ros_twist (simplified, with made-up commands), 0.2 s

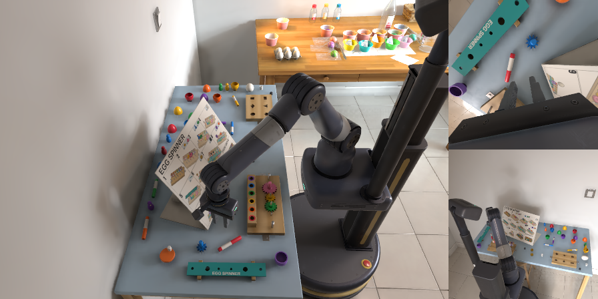R 491 332 94, -1 -1 -100, 92 -39 -1, 28. Base. Camera 407 874 957, 8 -71 -70, -100 -6 -5

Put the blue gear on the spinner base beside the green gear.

twist: {linear: {x: 0.188, y: 0.120, z: -0.037}, angular: {x: -0.01, y: -0.03, z: -0.21}}
gripper: {position: 0.028}
cmd_vel: {linear: {x: 0.000, y: 0.000}, angular: {z: 0.00}}
